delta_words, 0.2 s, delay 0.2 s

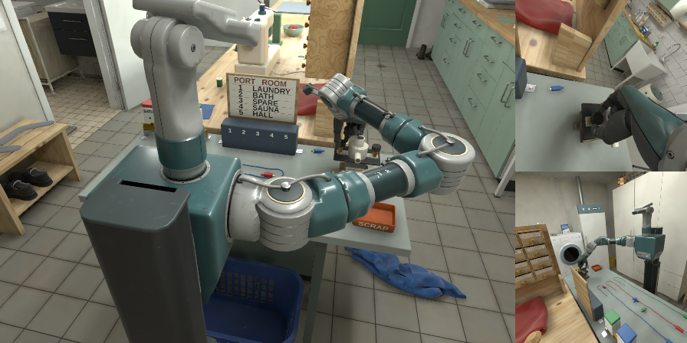R 261 551 938, -1 100 0, 69 0 72, 14, tips 16 27 124, 15 67 125, 6 43 70, -9 40 62, -21 39 56. Base. Camera 1558, 0 58 82, 100 0 0

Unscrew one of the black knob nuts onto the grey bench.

R away 1 tipaway 0 close 14t501520494i503482495m500500501r500500501l500500501 B500500500
